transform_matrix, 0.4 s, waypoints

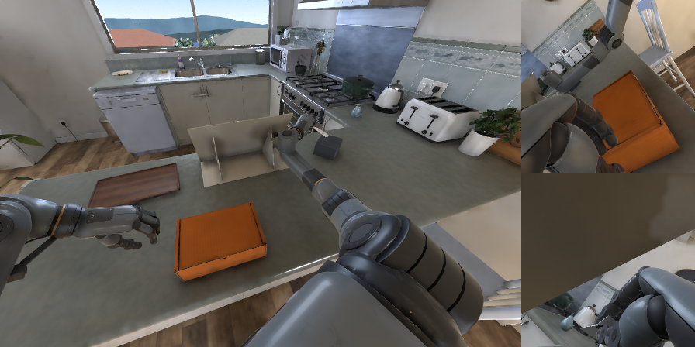R 591 -725 163, 15 -81 -57, 11 -56 82, 0, tips 17 41 123, 24 53 125, 6 55 124, -14 43 57. L 461 48 145, -3 -16 -99, 19 97 -17, 20, tips 17 -28 124, 25 -65 125, 6 -65 124, -14 -66 121. Base. Head -38 42. Camera 116 -52 561, 58 -46 -67, -62 -79 0
right matrix: 0.982 0.111 0.154 0.591 0.190 -0.557 -0.808 -0.725 -0.004 0.823 -0.568 0.163; gripper: 0.000; thumb: 0.017 0.041 0.123; index: 0.024 0.053 0.125; middle: 0.006 0.055 0.124; ring: -0.014 0.043 0.057
left matrix: -0.980 0.194 -0.034 0.461 0.197 0.967 -0.164 0.048 0.001 -0.168 -0.986 0.145; gripper: 0.020; thumb: 0.017 -0.028 0.124; index: 0.025 -0.065 0.125; middle: 0.006 -0.065 0.124; ring: -0.014 -0.066 0.121
base: 0.000 0.000 0.000
head: -0.665 0.734

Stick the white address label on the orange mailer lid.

right matrix: 0.982 0.109 0.151 0.582 0.187 -0.556 -0.810 -0.710 -0.004 0.824 -0.567 0.180; thumb: 0.019 0.052 0.119; index: 0.023 0.046 0.123; middle: 0.006 0.052 0.123; ring: -0.014 0.043 0.056
left matrix: -0.980 0.194 -0.033 0.461 0.197 0.967 -0.164 0.048 0.000 -0.168 -0.986 0.145; thumb: 0.016 -0.029 0.123; middle: 0.006 -0.064 0.124
head: -0.662 0.735
